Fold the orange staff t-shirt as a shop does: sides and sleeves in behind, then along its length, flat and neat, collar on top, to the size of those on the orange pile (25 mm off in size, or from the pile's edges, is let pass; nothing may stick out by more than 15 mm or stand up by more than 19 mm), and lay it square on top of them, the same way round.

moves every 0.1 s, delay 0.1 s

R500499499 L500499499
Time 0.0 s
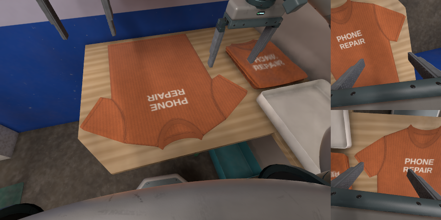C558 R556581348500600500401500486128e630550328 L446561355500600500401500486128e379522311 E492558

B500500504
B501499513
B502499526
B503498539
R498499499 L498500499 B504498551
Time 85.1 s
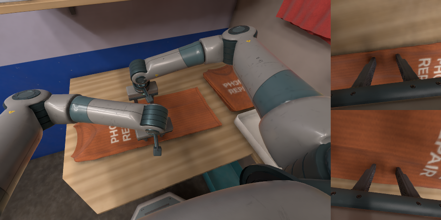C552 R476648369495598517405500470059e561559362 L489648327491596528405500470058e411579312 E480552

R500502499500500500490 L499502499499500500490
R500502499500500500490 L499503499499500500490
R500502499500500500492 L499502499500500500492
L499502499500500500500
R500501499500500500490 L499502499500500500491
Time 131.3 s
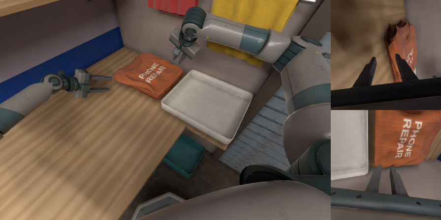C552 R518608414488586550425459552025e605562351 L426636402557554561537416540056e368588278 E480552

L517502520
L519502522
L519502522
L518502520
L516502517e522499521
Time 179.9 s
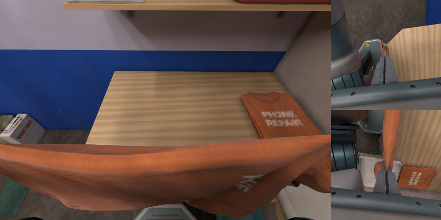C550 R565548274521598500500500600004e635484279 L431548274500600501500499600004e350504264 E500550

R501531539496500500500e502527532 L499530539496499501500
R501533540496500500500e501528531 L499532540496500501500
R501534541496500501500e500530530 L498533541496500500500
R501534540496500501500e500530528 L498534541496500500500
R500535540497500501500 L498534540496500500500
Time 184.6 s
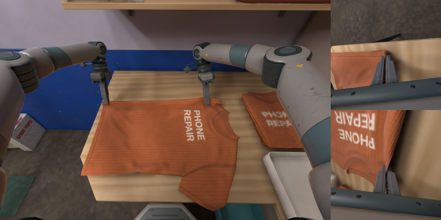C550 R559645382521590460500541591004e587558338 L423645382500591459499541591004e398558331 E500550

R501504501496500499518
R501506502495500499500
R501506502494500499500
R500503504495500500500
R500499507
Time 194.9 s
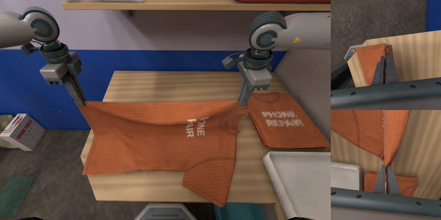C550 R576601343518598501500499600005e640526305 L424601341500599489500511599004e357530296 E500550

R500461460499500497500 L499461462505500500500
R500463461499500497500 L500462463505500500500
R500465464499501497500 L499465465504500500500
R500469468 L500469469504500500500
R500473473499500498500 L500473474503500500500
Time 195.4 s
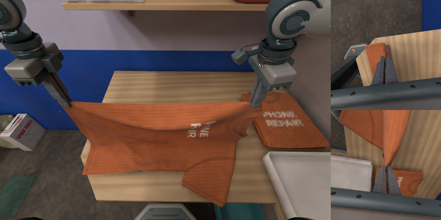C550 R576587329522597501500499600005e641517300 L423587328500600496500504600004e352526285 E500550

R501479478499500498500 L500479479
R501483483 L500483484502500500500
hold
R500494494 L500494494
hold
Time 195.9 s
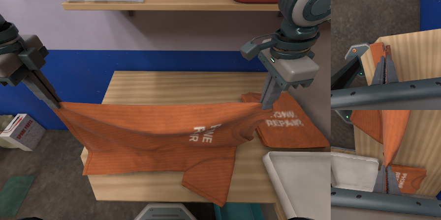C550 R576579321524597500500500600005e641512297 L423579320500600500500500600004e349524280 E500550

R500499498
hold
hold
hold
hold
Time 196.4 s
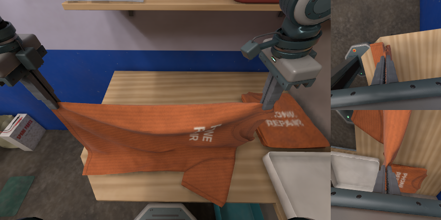C550 R576579320524597500500500600005e641512297 L423578319500600500500500600004e349524280 E500550

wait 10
R502498498 L499499499
R504498498 L497499499
R505498497 L496499499501499500500e499498496
R505498498 L496499499
R505498498 L496499499
R504499499 L496499499
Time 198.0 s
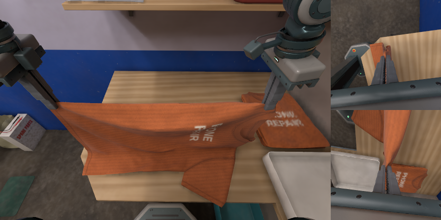C550 R577579320524597500500500600005e642513296 L422578320500600500499500600004e349524279 E500550

R504499499 L496499499
R504499499
L498499499
hold
hold
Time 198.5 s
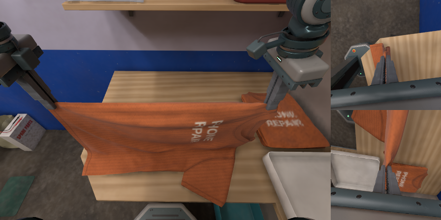C550 R579579320524597500500500600005e644513295 L421578320500600500499500600004e348524278 E500550

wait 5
R500503502 L500502502500500501500
R500507506499500500500 L500506506499501501500
R500513512498500501500e497506507 L500512512498501501500
R500517518497500501500 L500517518497500500500
R500522524496500502500 L500523523496500500500
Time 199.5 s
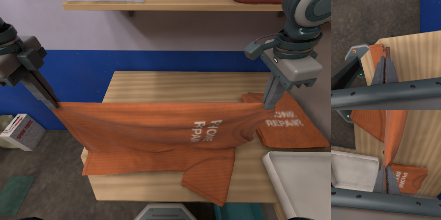C550 R579581322524597498500502600005e643514296 L421581322500600499500501600004e349525279 E500550

R500526528495500502500 L500526526495500500500
R500529530495500502500 L500529528495500500500
R500531531495500502500 L500530530495500501500
R500531531495500502500 L500531530495500501500
R501531530495500502500 L500531529496500501500
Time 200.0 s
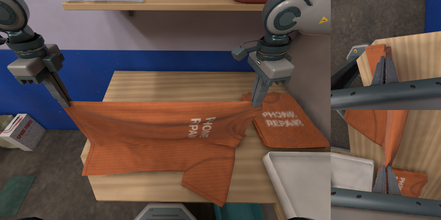C550 R578591333521597492500509600005e641520302 L421591332500600491500509600004e352528287 E500550

R501531530495500502500e489517518 L500531529496501500500e514509525
R501531530495500502500e488516518 L500532528496500500500e515509525
R501532530495500502500 L500532529495500500500
R501532531495500502500 L500532528495500500500
R501532531496500503500 L500532529495500500500
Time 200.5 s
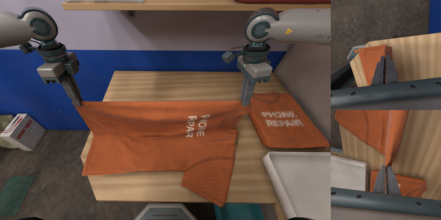C550 R578604345519597484500516599005e637527308 L421603344500599484500516599004e357532296 E500550

R501532531496501503500 L500532529495500500500
R501532530495501503500 L500532528495500500500
R501532530495501502500 L501531528495500501500
R501532530495500502500 L500531528496500501500
R500532530495500502500 L500532528495500501500e526515528
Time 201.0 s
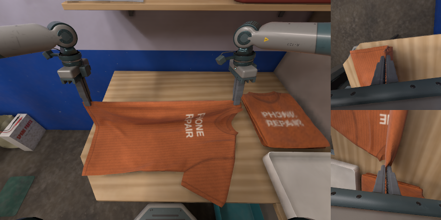C550 R578616357515596477500524597005e632535315 L421616355500597476500524597004e364537306 E500550

R500532530495500503500 L500532528495500500500e527515527
R500532530495500503500e474521521 L501532528495500500500
R501532530495501503500 L501531529495500500500
R501531530495501503500 L501531529495500500500
R501531529495501503500 L500531528495500501500
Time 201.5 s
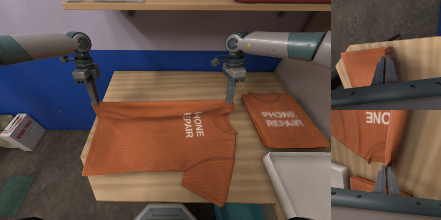C550 R578629369511594469500531595005e623543323 L421628366500595469500531595004e374543316 E500550

R500530528495501503500 L500530527495500501500
R500527526495501502500 L501527525495500501500
R500525524496501502500 L501525523495500500500
R500522522496501502500 L501522520496500500500
R500519519497501502500 L500519518497500500500
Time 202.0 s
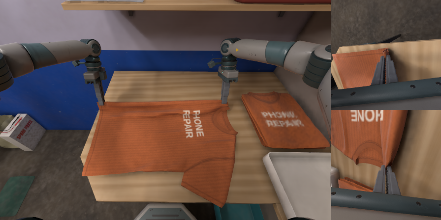C550 R578640379507592462500538592004e611553330 L421640376500592462500538592004e387552325 E500550

R500516517497500502500 L500516516497500501500
R500513514498500502500 L500513513
R501510512498500501500 L500510511498500501500
R501508509 L500508508
hold
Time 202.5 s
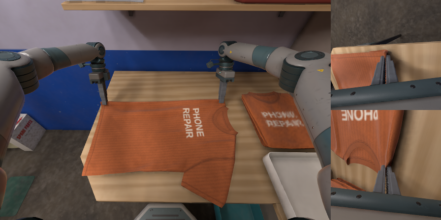C550 R578646386504591458500542591004e600560334 L421646382500591458500542591004e398559331 E500550

R500502502500500500500
hold
hold
R500499498
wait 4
L500499499
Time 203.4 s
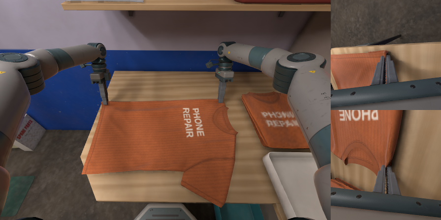C550 R578647387504591458500542591004e597562335 L421647383499591458500542591004e400560332 E500550

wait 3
R501499499499500500518 L500500499498500499518
R501500500498501500520 L500500500497500499520
R500500503 L500500502
R500500506 L500499505
R499497509499500500500 L500498508
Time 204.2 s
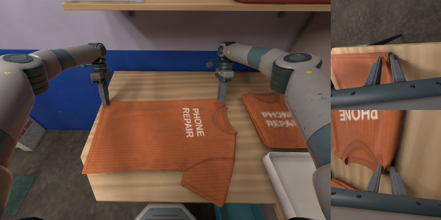C550 R579647388503590456500544590024e593563336 L421647384500590456500544590024e404562333 E500550

R500495510 L500495511
R499492510 L500492511
R500491509 L500490510
R500489507501500500500 L500489508501500500500
R501487504502500500500 L500486505502500500500
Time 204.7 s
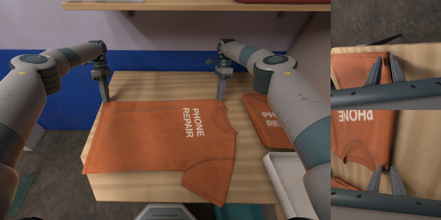C550 R579646392503590456500544590024e581566339 L421646388500590456500544590024e411563335 E500550

R500484499504500500500 L500484501504500500500
R500482496505499499500 L501483499505500500500
R501481494506499500532 L501482497505500500532
R500477494508500500500 L501478497507500500500e476478493
R500472494510500501500 L500473497510500500500
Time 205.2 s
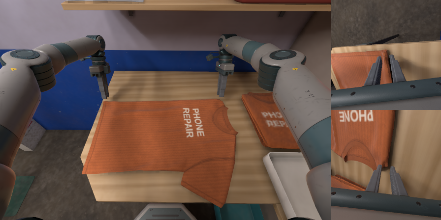C550 R579640394504592460500540592049e591558337 L421640390500592460500540592042e405557334 E500550

R499473491511501501500 L499474491511500500500
R499478485510500501500 L501478484510500499500
R499485475508501501500 L501485474508500499500
R499490466507500501500e544482479 L503490466507500499500
R499493457506500501500 L503493457506500499500
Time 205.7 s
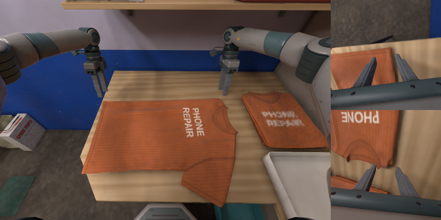C550 R578632391504596472500528596056e608549332 L421632387500596471500529596056e391548328 E500550

R498494449506500501500 L504494450506500499500
R498495443506500501500 L503495444506500499500e456489466
R498495440506501501500 L503495441506500500500
R498497440506501500500 L504497440506500500500
R498498442505500500500 L504497441506500499500
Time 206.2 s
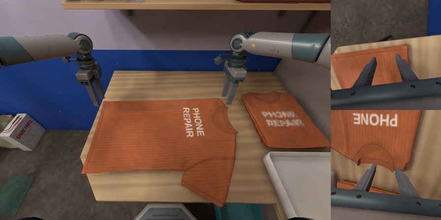C550 R578630373504598481500519598056e627543320 L422630369500598480500520598056e373543315 E500550

R498499445505500500500 L504499444505500499500
R498500448505500499500 L503500448505499499500
R499501451505500498500 L503501451505500499500
R499502452505500497500e515497484 L503502452505500500500e480500475
R498504453505500496500 L503504452505500500500
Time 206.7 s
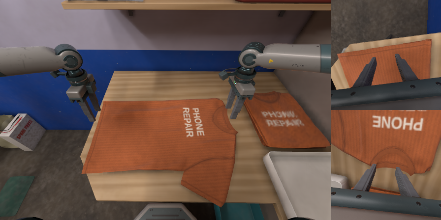C550 R577630353505599489500511599056e639542309 L423630349500599488500512599056e360542302 E500550

R498506453505500496500 L504506453505500500500
R498508454505500496500 L504508454505500500500
R499509458504500496500 L503508457504500499500
R499508463504500497500 L503508463504500499500
R499508468503500497500 L502507468503500499500
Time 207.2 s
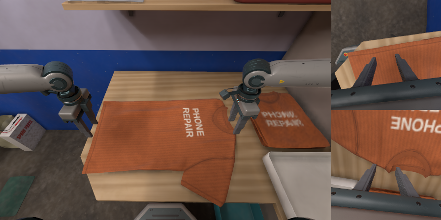C550 R577633336510599496500504600056e644542304 L425633332500600496500504600056e353544293 E500550

R499506474503499498500 L502506474503500500500
R499505480502499498500 L502505479
R500503486 L502503486
hold
hold
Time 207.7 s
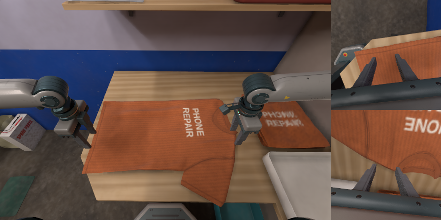C550 R577635326513599500500500600056e646544303 L425635322500600500500500600056e350547288 E500550

hold
R500499499
hold
L500500499
R500503500 L499504499
R500508501e496503504 L499509500
R500515501e496505505 L498515501e501503503
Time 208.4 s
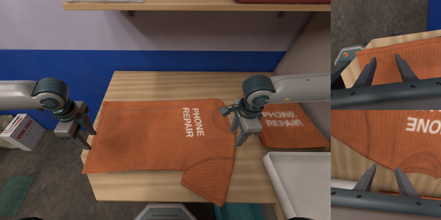C550 R577636326514599500500500600056e646545303 L425636321500600499500501600056e350547288 E500550

R500520502 L498520502501500500500
R500523503 L498523502
R500524503 L498525502
R500522503 L498523502
R500519502 L498520502
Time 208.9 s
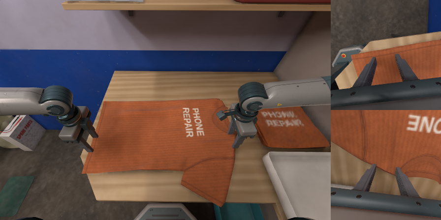C550 R577644327514599500500500600056e644548304 L425644322500600500500500600056e351549289 E500550

R501513501 L498514501
R501508500
hold
hold
hold
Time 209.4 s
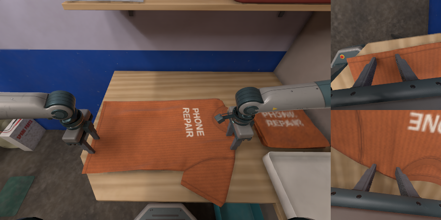C550 R577648327514599500500500600056e644551305 L424649323500600500500500600056e351552290 E500550

R500499500
hold
hold
hold
R499499500
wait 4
R501500499 L500500499
R501501499 L500501499
L500503499
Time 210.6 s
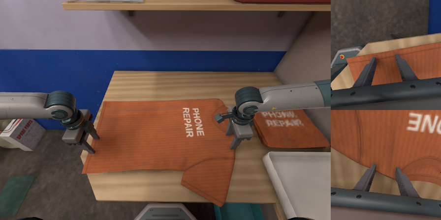C550 R576648328514599500500500600056e643551306 L424649323500600500500500600056e351552290 E500550

R501502499 L500503499
L501503499
R500502499500501500493 L501503499500500500492
hold
R500502499 L500502499
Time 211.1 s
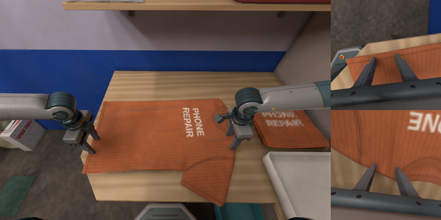C550 R577649328514599500500500600049e644551305 L424650323500600500500500600056e351553290 E500550

hold
R501502500
R501503500
hold
hold
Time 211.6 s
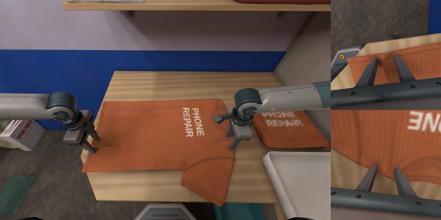C550 R577650328514599500501500600050e643552306 L424650323500600500500500600048e351553290 E500550

hold
R500501499
hold
hold
R501502499
hold
R501501499
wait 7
R500502499
hold
hold
hold
R501501499
hold
hold
hold
hold
R500502499 L500501499
hold
hold
hold
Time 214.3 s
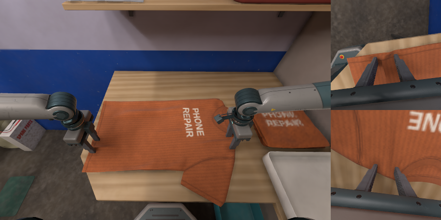C550 R577650328513599500501500600050e644552306 L424650323500600500500500600048e351553291 E500550

L500502499
R501501499
hold
hold
L500501499
R500502499
hold
L500502499
hold
hold
R501501499
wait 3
R500502499 L500501499
R500502499500500499490 L500501499500500500493
R500502499500500499490
L500502499
R501501499
R501501499500500500494 L500502499501500500492
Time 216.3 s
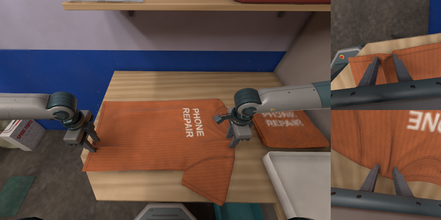C550 R577650328514599500501500600040e643552306 L424650323500600500500500600041e351553291 E500550

R501502499
hold
hold
R500502499500500500493 L500502499500500500494
hold
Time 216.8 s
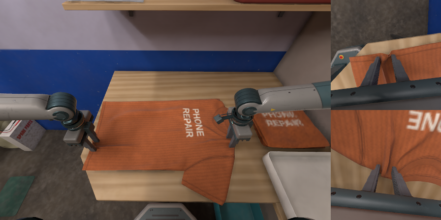C550 R577650328514599500500500600027e643552306 L424650323500600501500499600028e351553290 E500550

R500501499500500500492 L500502499500500500492
R501502499
R501502499500500500493 L500502499500500500493
hold
R501502499500500500495 L500502499500499500495
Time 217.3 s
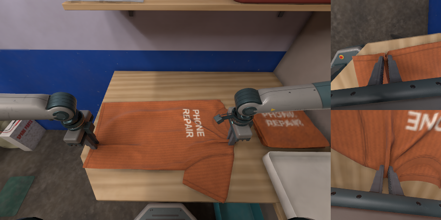C550 R577650328514599500500500600013e643552306 L424650323500600501500499600013e351553291 E500550

hold
R501502499500500500495 L500502499500500500495
hold
hold
hold
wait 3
